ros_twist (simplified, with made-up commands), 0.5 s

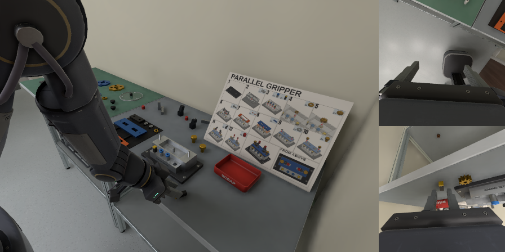R 426 -395 36, 51 -43 -74, 64 77 0, 24. L 434 297 230, 0 0 -100, 0 -100 0, 110. Base. Camera 93 -574 494, 78 33 -53, 41 -91 4

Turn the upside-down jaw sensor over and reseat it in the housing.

right_twist: {linear: {x: 0.001, y: -0.002, z: -0.031}, angular: {x: 0.00, y: 0.00, z: 0.01}}
right_gripper: {position: 0.024}
left_twist: {linear: {x: 0.000, y: -0.001, z: 0.000}, angular: {x: 0.00, y: 0.00, z: 0.00}}
left_gripper: {position: 0.110}
cmd_vel: {linear: {x: 0.000, y: 0.000}, angular: {z: 0.000}}
